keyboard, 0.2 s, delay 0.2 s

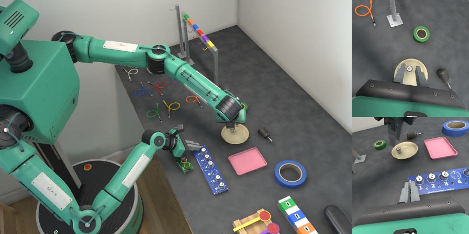R -36 1118 880, 74 62 26, 33 0 -94, 4. L 118 1080 967, 12 88 47, 98 -4 -18, 29. Camera 1146, -8 73 68, 99 11 0

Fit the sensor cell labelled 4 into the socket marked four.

R> x4 L> f4
